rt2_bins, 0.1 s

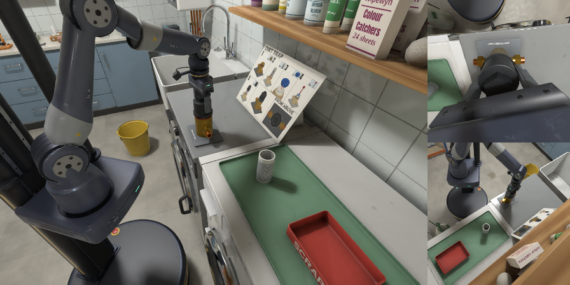R 310 432 995, 0 0 -100, -74 67 0, 72. Base. Camera 583 -300 1448, -23 73 -64, 96 27 -4

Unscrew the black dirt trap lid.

0 128 128 128 128 128 129 66 128 128 128
